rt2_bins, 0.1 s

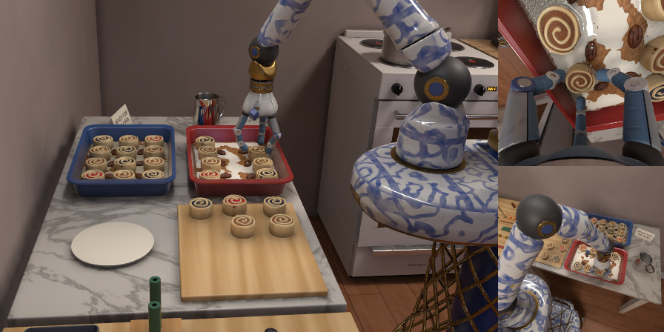R 384 -297 53, 0 -1 -100, 65 -76 0, 54, tips 0 -35 146, 30 18 146, -31 17 146. Base. Camera 626 1088 631, -14 -90 -41, -99 14 5

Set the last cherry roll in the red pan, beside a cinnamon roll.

0 131 139 142 128 128 140 158 128 128 128 128 128 128 128 128 128 128 128 128
